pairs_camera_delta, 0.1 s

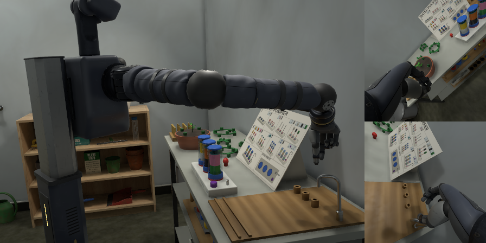R 405 107 951, 5 98 20, 50 -19 85, 33, tips 15 23 125, 24 70 125, 6 71 125, -10 40 66, -21 39 60. L -214 -107 1673, 5 97 23, -100 5 1, 0, tips 15 -42 124, 23 -51 125, 6 -51 125, -10 -41 60, -21 -41 55. Base. Camera 502, -5 -98 -20

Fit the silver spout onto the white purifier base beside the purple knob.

R: position x=+16 y=+19 z=-26 rotation rx=-0.1 ry=-6.8 rz=-1.5 grip=+1 thumb thumb_x=+0 thumb_y=+0 thumb_z=+0 index index_x=+0 index_y=+0 index_z=+0 middle middle_x=+0 middle_y=+0 middle_z=+0 little little_x=+0 little_y=+0 little_z=+0 | L: position x=-31 y=-19 z=+36 rotation rx=-0.7 ry=+4.4 rz=+1.1 thumb thumb_x=+0 thumb_y=-4 thumb_z=-1 index index_x=-1 index_y=+2 index_z=-1 middle middle_x=+0 middle_y=+2 middle_z=-1 ring ring_x=+0 ring_y=+0 ring_z=+0 little little_x=+1 little_y=+1 little_z=+0 | base forward=+0 left=+0 turn_left=+0.0
